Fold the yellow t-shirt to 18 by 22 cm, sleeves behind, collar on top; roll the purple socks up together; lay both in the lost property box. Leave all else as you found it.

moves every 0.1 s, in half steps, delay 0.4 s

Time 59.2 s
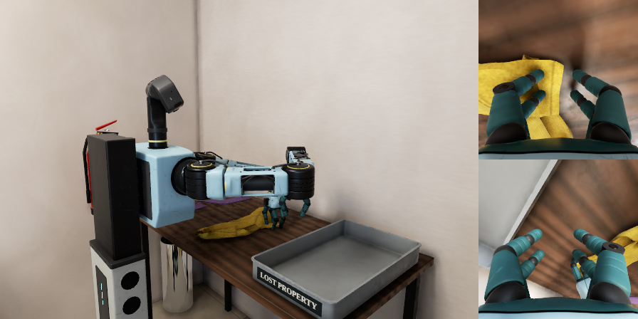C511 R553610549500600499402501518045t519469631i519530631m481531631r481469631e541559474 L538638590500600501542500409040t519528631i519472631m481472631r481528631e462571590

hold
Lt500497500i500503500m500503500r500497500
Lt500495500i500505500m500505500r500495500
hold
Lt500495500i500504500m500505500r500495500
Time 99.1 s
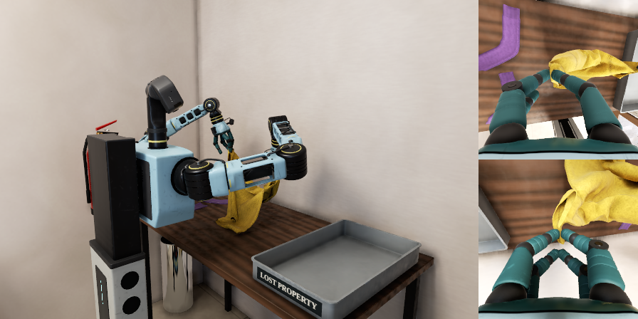C511 R543579580509595528438483577000t518495632i519511631m481506632r481495632e539548491 L487562633534594500563477426000t519497629i519482631m481460631r481537631e401546638

R504456489503496502500 L501500494502502501500
R500468491 L500500496
R501482494
R499490497
R498496499
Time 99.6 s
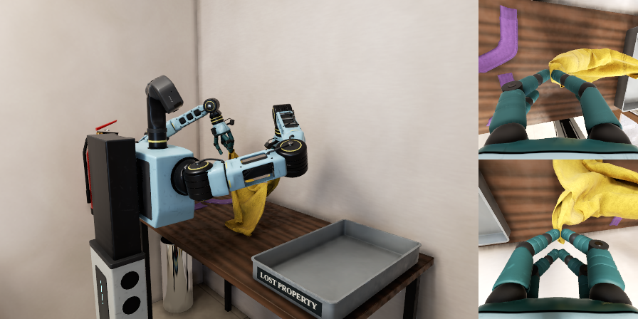C511 R545567577507594532436479574000t518495632i519511631m481506632r481495632e539545489 L487562632535594500561477424000t519497629i519482631m481460631r481537631e401546638

hold
hold
hold
hold
R498500496502500501500
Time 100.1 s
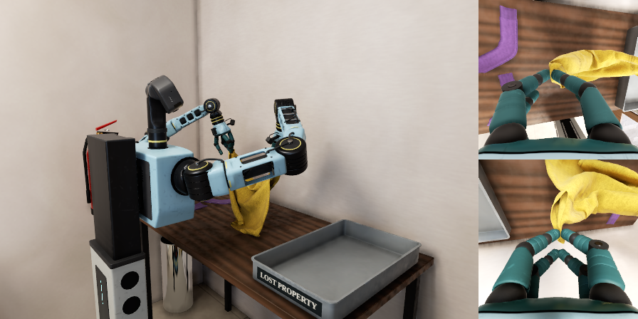C511 R545563576506594533435479573000t518496632i519511631m481506632r481495632e538544489 L488562631534594500561478424000t519497629i519482631m481460631r481537631e401546638

hold
hold
R498498499
hold
hold
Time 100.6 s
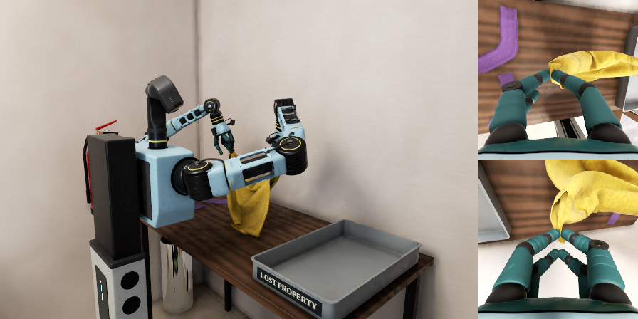C511 R545563576506594533435478573000t518496632i519511631m481506632r481495632e538544489 L488562632534594500561478424000t519497629i519482631m481460631r481537631e401546638

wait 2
R499496497 L498496496
R499488497e500484500 L498488496e500486500
R499474497e500470500 L499474497e500472500
R498458496e500454500 L498458499e500456500
R498444496e498446503 L497444498e503448499
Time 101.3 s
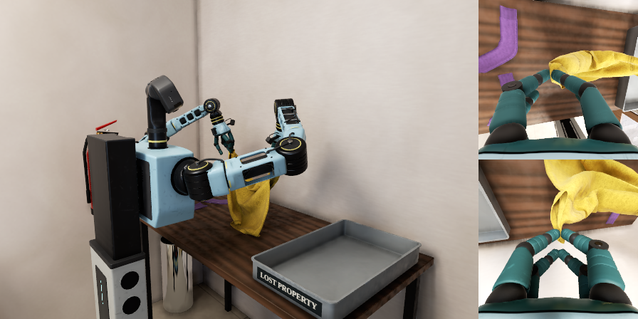C511 R545563577506594534435478573000t518496632i519511631m481506632r481495632e538544489 L488562632534594500561478424000t519497629i519482631m481460631r481537631e401546638

R498434496e497444505 L497434498e505444498
R498438499e499446506 L499438497e507446499
R498442499e499446506 L499442497e507446499
R498446499e500448504 L499446497e504448500
R499448497e501448503 L498448499e503448499
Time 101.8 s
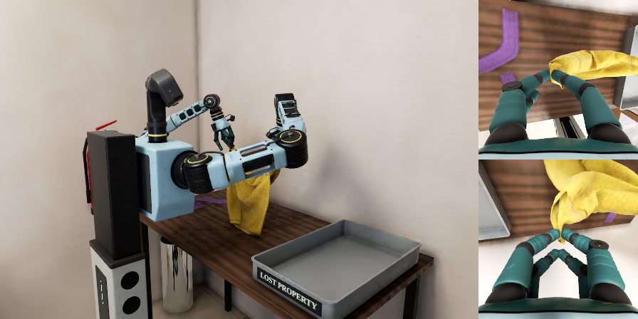C511 R545556576506594534435478573000t518496632i519511631m481506632r481495632e538537488 L488556631534594500561478424000t519497629i519482631m481460631r481537631e401540638

R499446497e501448503 L497446498e503448499
R499448497e501448503 L497448498e503448499
R498446496e500448504 L499446497e503448499
R497450498e501450503 L499448497e503450499
R498448499e501450503 L499448497e503450499
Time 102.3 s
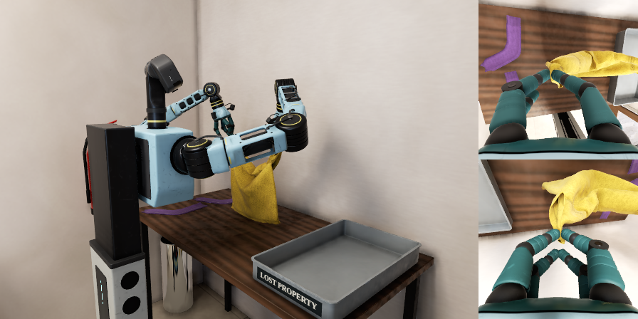C511 R545544577506594534435478573000t518496632i519511631m481506632r481495632e538525489 L488543631534594500561478424000t519497629i519482631m481460631r481537631e402528637

R499454497e502452501 L499454497e502452501
R499464497e503458499 L498464499e499458502
R498480496
hold
hold
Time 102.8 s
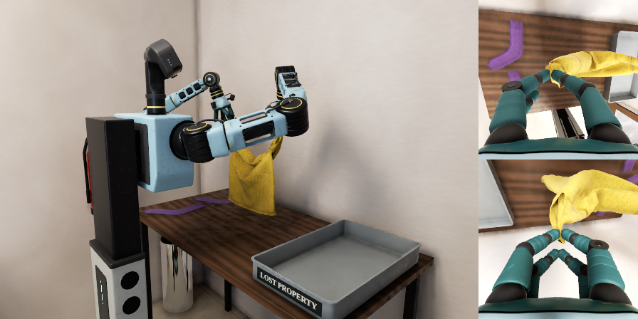C511 R545532577506594534435478573000t518496632i519511631m481506632r481495632e538514489 L488532631534594500561478424000t519497629i519482631m481460631r481537631e402517637

hold
L498496496
hold
hold
hold
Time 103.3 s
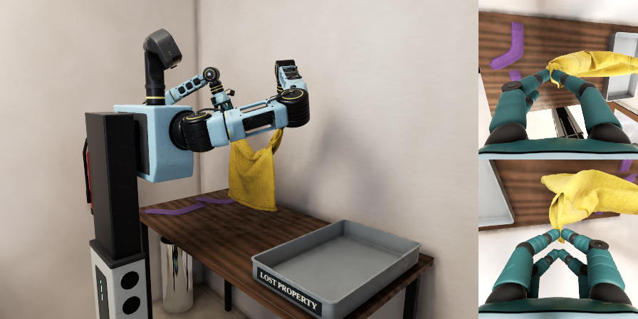C511 R545528576506594534435478573000t518496632i519511631m481506632r481495632e538509488 L488528632534594500561478424000t519497629i519482631m481460631r481537631e401511638

R497498494 L494498499
R497498489 L489498499500502500500
R494498485 L486498497
R494496485 L484498496
R493496484499500502500 L484498496497500501500
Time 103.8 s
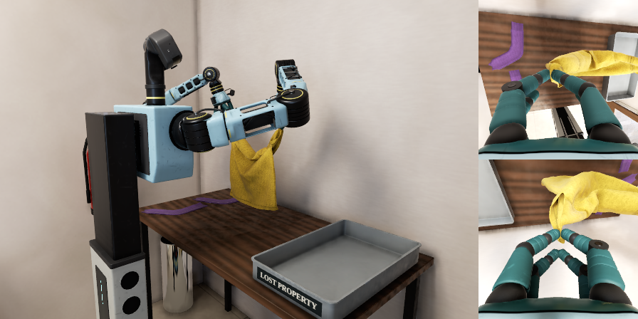C511 R545528576506594534435478573000t518496632i519511631m481506632r481495632e538509488 L488527631534594500561478424000t519497629i519482631m481460631r481537631e401511638

R494498485 L484498496
R495498484501500503500 L483500497
R495498484 L485500498
R495498484 L485498498498500499500
R493498484499500502500 L484498496
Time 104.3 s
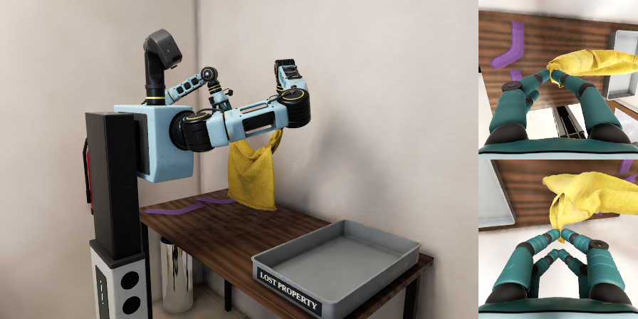C511 R544528574506594534435478573000t518496631i519511631m481506632r481495632e539509486 L485527631534594500560478423000t519497629i519482631m481460631r481537631e399512638

R494498485 L484498496497500501500
R494498485499498502500 L483498497
R494498485 L483498497
R494498485501500503500 L483498497498502499500
R494498483 L484498496
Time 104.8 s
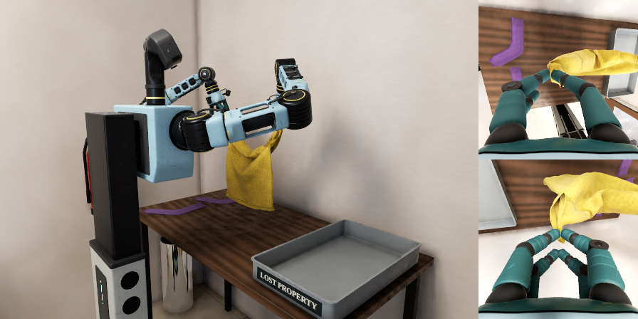C511 R543528571504594534435477573000t518496631i519511631m481506632r481495632e539509483 L482527631534594498560477424000t519497629i519482631m481460631r481537631e396512638

R494498483 L484498496
R494498483 L484498496499500502500
R494498485499498502500 L485498498
R494498485 L485498498497500501500
R494500485 L485498498
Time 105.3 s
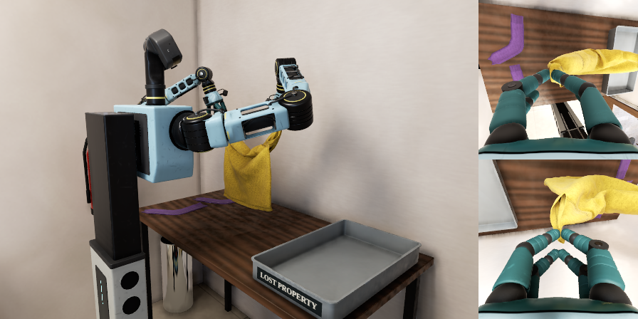C511 R543527568503594534436476573000t518496631i519511632m481506632r481495632e539510481 L479527631534594497560476424000t519497629i519482631m481460631r481537631e393513638

R494500485501500503500 L483500497
R494498483 L484498496
R495498484 L484498496
R495498484 L484498496497500501500
R494498485 L486498497
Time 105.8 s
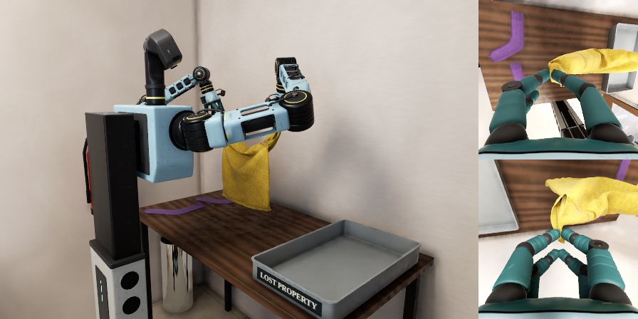C511 R542527565502594534435475572000t518496631i519511632m481506632r481495632e539511478 L476527630534594495560475424000t519497629i519482631m481460631r481537631e391514638

R494498490499500502500 L488498498
R497498494
hold
hold
hold
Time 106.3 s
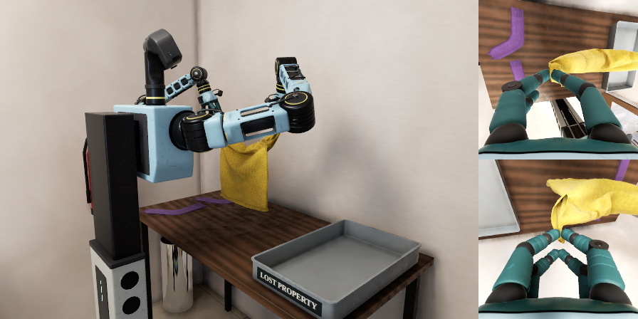C511 R541527562501594534436474572000t518496631i519511632m481506632r481495632e539511476 L473527630534594494560474424000t519497629i519482631m481460631r481537631e388514638

hold
hold
hold
hold
hold
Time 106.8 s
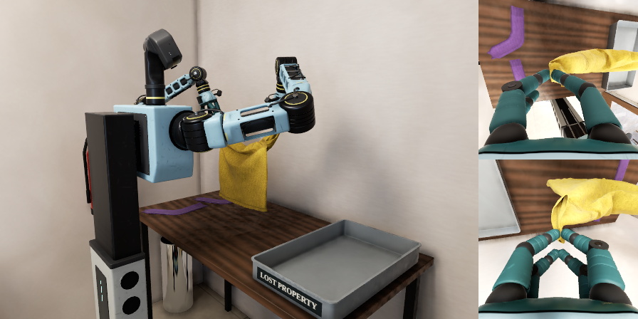C511 R541527562500594534436474572000t518496631i519511632m481506632r481495632e539511475 L472527630534594494560474424000t519497629i519482631m481460631r481537631e388514638

hold
hold
hold
R499498497 L498500499
R500498496 L497500501
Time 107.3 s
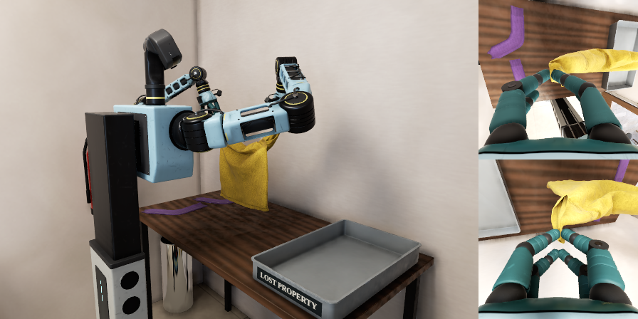C511 R541527562500594534436474572000t518496631i519511632m481506632r481495632e539511475 L472527630534594494560474424000t519497629i519482631m481460631r481537631e388514638

R502498492 L495500504
R503500490 L493498505
R503500490 L493498505
R502500492 L494498503
R504498493 L494500503
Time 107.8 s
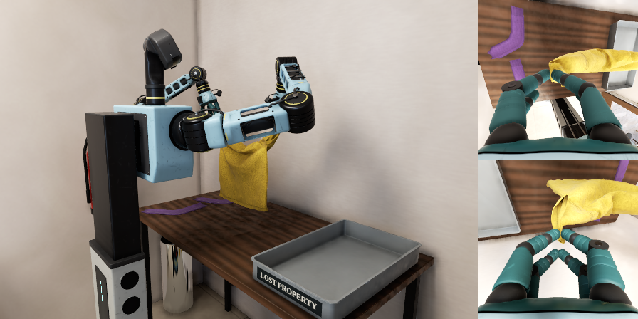C511 R541527562500594534436474572000t518496631i519511632m481506632r481495632e539511475 L472527630534594494560474424000t519497629i519482631m481460631r481537631e388514638

R505500491 L494500503
R505500491 L493500505
R503500490 L493500505
R503498490502500501500 L493500505
R503498490 L494500503
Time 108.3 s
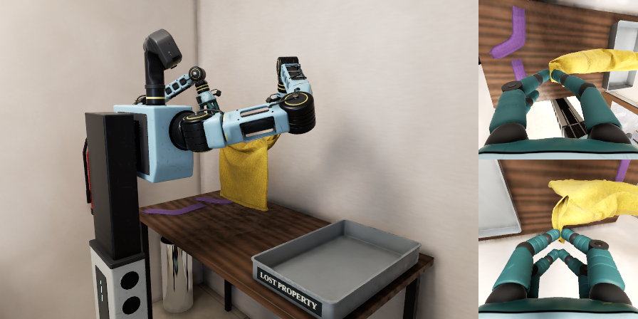C511 R542527560500594534436474572000t518496631i519511632m481506632r481495632e539512474 L471527632534594494560474424000t519497629i519482631m481460631r481537631e386515638

R502498492 L495498504
R502500492 L495498504
R504500493 L495498504
L495500502
hold
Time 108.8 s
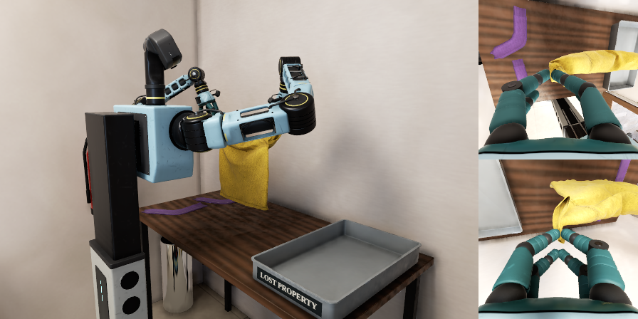C511 R543527559500594534436474572000t518496631i519511632m481506632r481495632e539512473 L470527633534594494560474424000t519497629i519482631m481460631r481537631e385515638

hold
hold
hold
hold
hold
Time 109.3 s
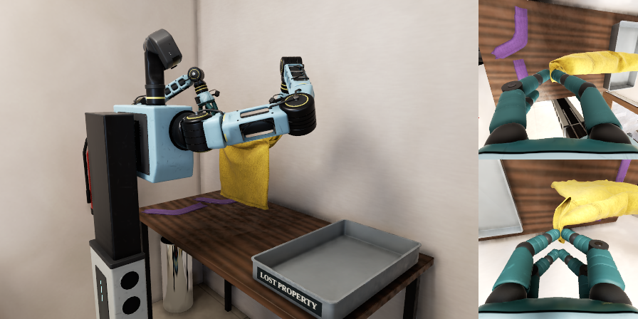C511 R544527558500594534436473572000t518496631i519511632m481506632r481495632e539513472 L469527634534594494560474424000t519497629i519482631m481460631r481537631e385515637

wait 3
R491498492 L492498493
R483498486 L486498485
R473498475 L475498475499502502500
R465498469497498501500 L466498467
R461498464 L461498464
R461500464496498502500e493498471 L459498463499500502500
R462500465 L461500464498500503500
R462500465498498503500 L462500462498502503500
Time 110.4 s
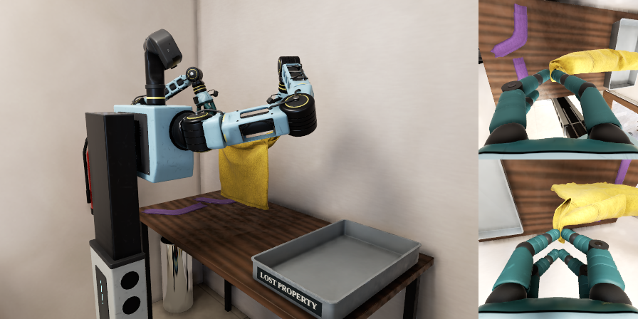C511 R541527556500594535436474572000t518496631i519511632m481506632r481495632e539513470 L467527631533594494559474424000t519497629i519482631m481460631r481537631e383515637

R461498464 L462498462496502502500
R461498464498498503500 L462498462496502502500
R461498464 L462498462
R461498464496498502500 L461500464498502503500
R461500464 L461500464
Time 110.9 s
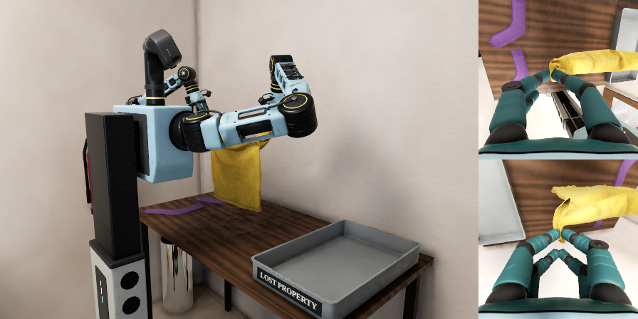C511 R533527548499594533435474572000t518496631i519511632m481506632r481495632e538513464 L458528623532595493559474424000t519497629i519482631m481460631r481537631e377516636

R461500464496498502500 L461500464498502503500
R461500464 L462500462
R461498464496500502500 L462498462498500503500
R461498464496500502500 L462498462498500503500
R462498465498498503500 L461498464
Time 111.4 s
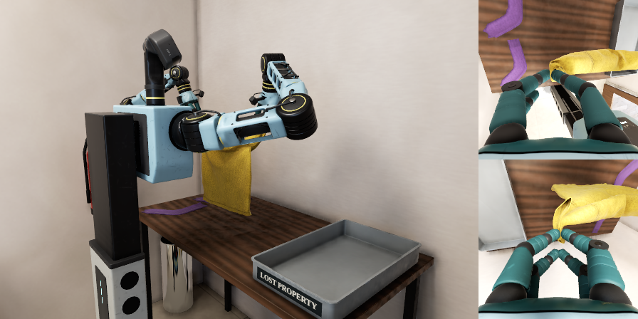C511 R525527540497595532435474572000t518496631i519511632m481506632r481495632e536513458 L450528616531595491559474423000t519497629i519482631m481460631r481537631e371517634

R462500465498498503500 L462500465496502502500
R461500467498498503500 L462500465496502502500
R467500472 L469500469498502503500
R477500480 L478500478
R488498489 L488498489
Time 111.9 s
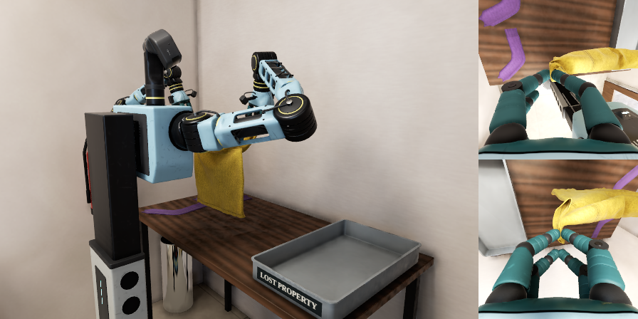C511 R517527533496595530435474572000t518496631i519511632m481506632r481495632e534514453 L442527608529595491559474424000t519497629i519482631m481460631r481537631e366518632

R494498494499500502500 L494498494499500502500
hold
hold
hold
hold
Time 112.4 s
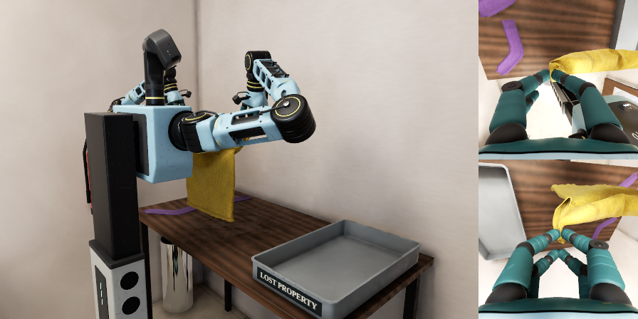C511 R512527528495595529435474572000t518496631i519511632m481506632r481495632e533514449 L437528602528596489559474423000t519497629i519482631m481460631r481537631e363518630

hold
L498500499
hold
hold
R497500498
